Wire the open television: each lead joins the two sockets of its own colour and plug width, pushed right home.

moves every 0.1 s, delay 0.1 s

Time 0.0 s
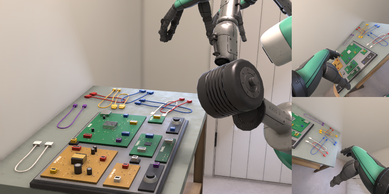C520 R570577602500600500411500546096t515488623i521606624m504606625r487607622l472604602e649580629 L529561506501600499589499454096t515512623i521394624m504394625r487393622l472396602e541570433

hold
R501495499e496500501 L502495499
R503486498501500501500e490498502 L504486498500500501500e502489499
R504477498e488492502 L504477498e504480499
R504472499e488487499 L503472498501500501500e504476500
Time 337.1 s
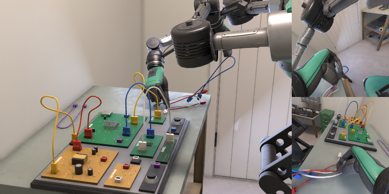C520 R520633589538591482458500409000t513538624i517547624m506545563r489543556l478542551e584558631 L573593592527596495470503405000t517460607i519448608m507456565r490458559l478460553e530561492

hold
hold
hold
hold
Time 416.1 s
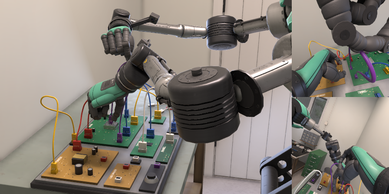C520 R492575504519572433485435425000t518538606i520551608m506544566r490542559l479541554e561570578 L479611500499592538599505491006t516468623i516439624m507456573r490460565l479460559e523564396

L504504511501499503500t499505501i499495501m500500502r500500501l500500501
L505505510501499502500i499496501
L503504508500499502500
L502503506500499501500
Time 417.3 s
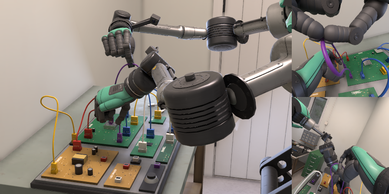C520 R493576500519572433485435425000t518538606i520551608m506544566r490542559l479541554e561571577 L481615502494592539599509493012t515472624i515435626m507456575r490459566l479461559e523566396

R504504478 L503504483
R504503484 L501502491
R502501493 L501501497
Ri500497498
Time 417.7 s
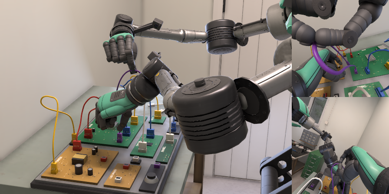C520 R494578493519572434485435425000t518538606i520551608m506544566r490542559l479541554e561573575 L482616497494592539599510493012t515472624i515435626m507456575r490459566l479461559e525566392

hold
hold
hold
hold
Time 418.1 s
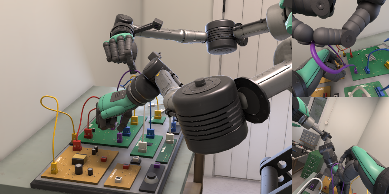C520 R494578493519572434485435425000t518538606i519551608m506544566r490542559l479541554e561573575 L482616497494592539599509493012t515472624i515435626m507456575r490459566l479461559e525566392

R501500500
hold
hold
hold
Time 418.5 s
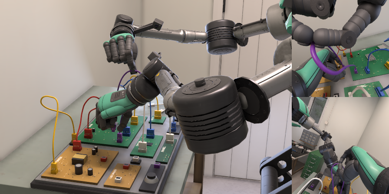C520 R494578493519572433485435425000t518538606i519551608m506544566r490542559l479541554e561573575 L482616497494592539599509493012t515472624i515435626m507456575r490459566l479461559e525566392

hold
hold
hold
hold
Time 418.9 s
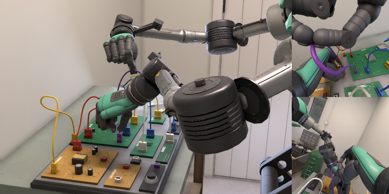C520 R494578493519572433485435425000t518538606i519551608m506544566r490542559l479541554e561573575 L482616497494592539599509493012t515472624i515435626m507456575r490459566l479461559e525566392

hold
hold
hold
L502500500503493500500i500502500
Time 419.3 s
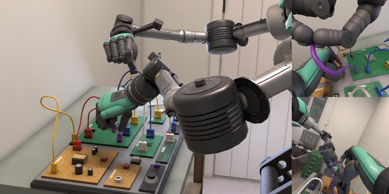C520 R494578493519572433485435425000t518538606i519551608m506544566r490542559l479541554e561573575 L482616497494592539599509493012t515472624i515435626m507456575r490459566l479461559e525566392

L503500500506487500500t500496500i500506500e500505503
L503500500506489500500
L502500500504494500500t500496500i501506500
L501500500501497500500t500497500i501506500
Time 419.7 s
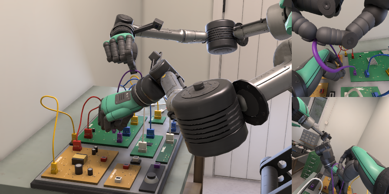C520 R494578493519572433485435425000t518538606i519551608m506544566r490542559l479541554e561573575 L483616497488589545599509508005t515469624i516440626m507456575r490459566l479461559e526568393

Lt500497500i501506500
R500502500 L501500498t500497501i501506500
R501505500 L503500495500502499500t500498499i500504498m499500499
R502509499e502502502 L506500489499504499500t501493498i501508497m500500498r500500499l500500499
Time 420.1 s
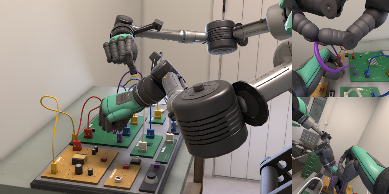C520 R494579493519572433485435425000t518538606i519551608m506544566r490542559l479541554e561573575 L484616496489589544599509508003t515468625i516444627m506456575r490459566l479461559e526568392

R503513498e503503503 L509500484498505499500t502488496i502511495m500500497r500500497l501500497
R505515498 L514502480498506498500m500500497
R508516497 L519502476498507498500t501487496i502511496m500500497r500500497
R511515496 L524504473497507498500m500500497r500500497l501500498
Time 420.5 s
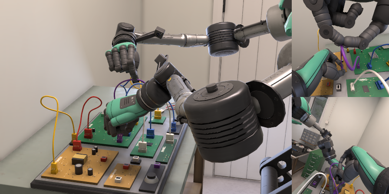C520 R496585492519572433485435425000t518538606i519551608m506544566r490542559l479541554e563576576 L490617488494590543600507499001t515467624i517445625m506456571r490460563l479461557e531565383

R513512495 L527505471497508498500m500500497l500500498
R514509495 L528506472497508497500t501489497i502512496m500500497r500500497l500500498
R515507495 L528507474498507497500m500500497r500500497l500500498
R513505496 L525507477498506498500
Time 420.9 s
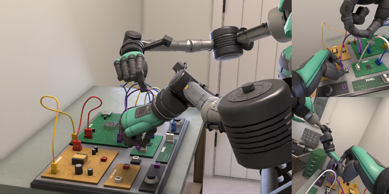C520 R502590490519572433485435425000t518538606i519551608m506544566r490542559l479541554e567579578 L502619476502592539599503488001t515467624i517445626m506456567r491460559l479461554e542561371

R510504497 L520506480498505499500m500500497r500499498l500499498
R507502498 L513505485498504499500
R504501498 L508503490499504499500
L504502495t502488497m500499498r499499499l500499499
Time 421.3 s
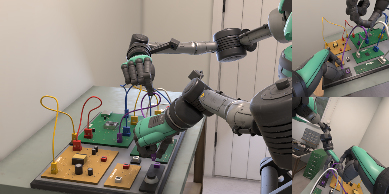C520 R506591489519572433485435425000t518538606i519551608m506544566r490542559l479541554e569580580 L508621469505593537598502481001t515467624i517445626m506456565r491459558l479460552e549558365

hold
hold
Lr500499499l500499499
R501500501
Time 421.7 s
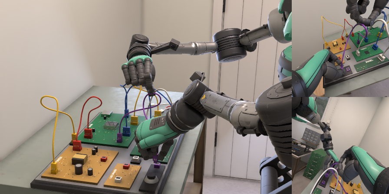C520 R506591489519572433485435425000t518538606i519551608m506544566r490542559l479541554e569580580 L509622469506593537598501481002t515467624i517445626m506455563r490458557l478459551e550558365

R502501504 L501500504501498500500
R503502509 L502501508503497500500
R503503511 L503502511504496500500
R503503511e505497506 L503503510504496500500e493504506
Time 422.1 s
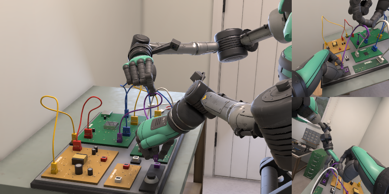C520 R506592492519572433485435425000t518538606i519551608m506544566r490542559l479541554e571581581 L509622472505591541599502485002t515467624i517445626m506455563r490457556l478458551e548559366

R502505506 L502505506
R501507502 L501507502
R500508500 L501508500
R500505500 L500506499
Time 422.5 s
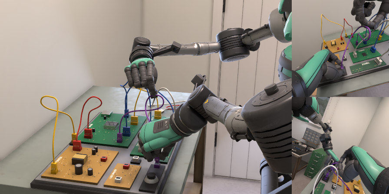C520 R507595493519572433485435425000t518538606i519551608m506544566r490542559l479541554e572581582 L510625473504590542599502487002t515467624i517445626m506455563r490457556l478458551e546561368

L500504499
hold
L500502500500500500500
R499500500
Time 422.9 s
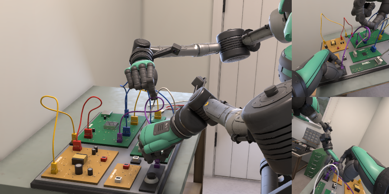C520 R507595493519572433485435425000t518538606i519551608m506544566r490542559l479541554e572581582 L510625473504590543599502487002t516467624i517445626m506455563r490457556l478458551e546561367

Lt501485495i502514494
L500504499t502476490i503523489m500500501l501501501
L500506499t503471487i505528485
L500508498m500500499
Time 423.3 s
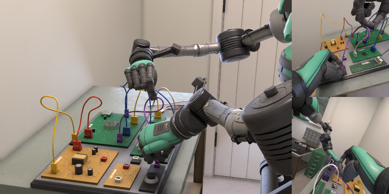C520 R507595493519572433485435425000t518538606i519551608m506544566r490542559l479541554e572581582 L510626473504590543599503486000t516466624i518445626m506455564r490457556l478459551e547561367

L500509498m500500499
Ll500499499
hold
hold
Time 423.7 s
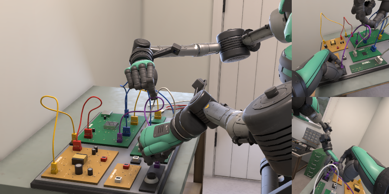C520 R507595493519572433485435425000t518538606i519551608m506544566r490542559l479541554e572581582 L510626473503590543599503486000t517465624i516445626m506455563r490457556l478458551e547561367

L500504499t501486495i503515494
L500501500t499500500i500501500l500501501
L499501500t500501500i500499500
L499500500t500502500i499499500
L499496500498503500500t500501500i499498500
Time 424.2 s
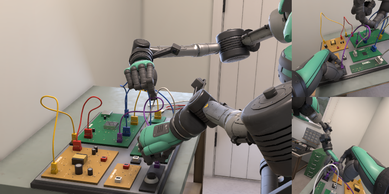C520 R507595493519572433485435425000t518538606i519551608m506544566r490542559l479541554e572581582 L510626473504590543599502487004t517468624i517443626m506455563r490457556l478459552e546561368

L499490499496506500500t500502500
L499487499496507499500t499505500i499493499m500502503r500500503l501500502
L500488499496507499500t498504500i499494499m500502505r500501504l500500503
L500492499t498502500m500501507r500503504l500501503
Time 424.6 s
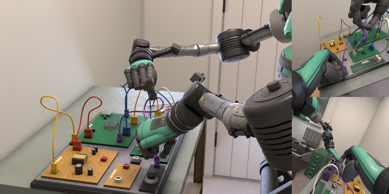C520 R507595493519572433485435425000t518538606i519551608m506544566r490542559l479541554e572581582 L509622473508592537597500477009t517471624i516438625m507457566r490458559l478459553e546559367

Lt499499500r500502505l501503504
Lm500500503r500500504l501502504
Li500501500m500500502r500500504
Lt499498500i500502500m500500504r500500503l500500503
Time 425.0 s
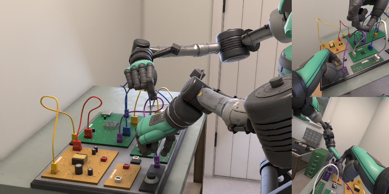C520 R507595493519572433485435425000t518538606i519551608m506544566r490542559l479541554e572581582 L509621473509593536597500476009t516471624i515435625m507457570r490459564l479461558e547558367

L500500502t499496500i500505500
L499499504
L499499504t500497500i501505500
Lt500497500i500505500
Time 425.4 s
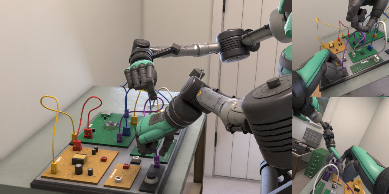C520 R507595493519572433485435425000t518538606i519551608m506544566r490542559l479541554e572581582 L509621474509593536597500476003t515467624i516440625m507457574r490460566l478461560e546559368

L500500500t500497500i500505500
L500501499t500497500i500505500
L501504499t500497500i501505500
L501507499t500497501i501505500
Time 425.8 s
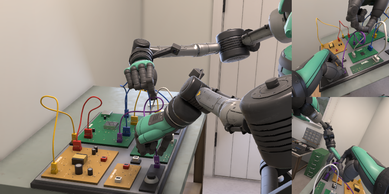C520 R507595493519572433485435425000t518538606i519551608m506544566r490542559l479541554e572581582 L509622474509593536597500476000t515464624i516446626m507457574r490460566l478461560e546559368

L501508499t500497500i501504499
L502510498t500496500i501506498
L502515497t499495500i500503499
L501518496t499494498i501508498
